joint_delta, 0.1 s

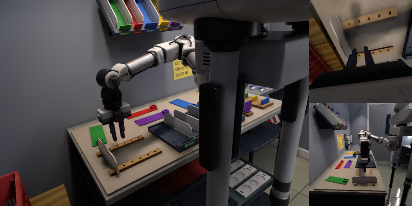R joints 30 109 -88 129 -74 80 98, 534 219 106, 0 0 -100, 0 -100 0, 22. Torso joints 639. Base. Camera -126 440 484, 80 -48 -36, -54 -84 -9

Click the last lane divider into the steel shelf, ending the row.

R427499483454496497525500 B500500500
